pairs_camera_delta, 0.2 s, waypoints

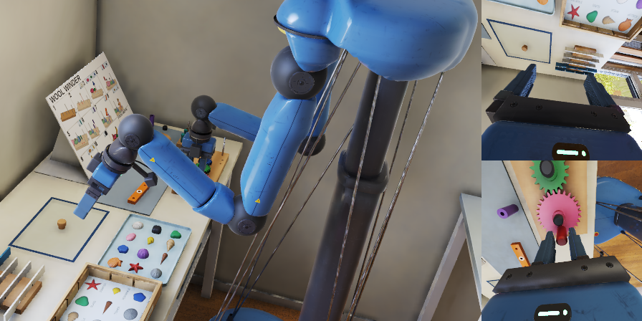R -141 37 1884, -15 85 50, 97 23 -10, 29. L -343 90 1391, -55 68 50, -20 47 -86, 94. Base. Camera 1071, 15 -85 -50

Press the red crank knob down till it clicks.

R: position x=+3 y=-13 z=-7 rotation rx=-0.1 ry=+0.0 rz=+0.0 | L: position x=+0 y=+0 z=+0 | base forward=+0 left=+0 turn_left=+0.0
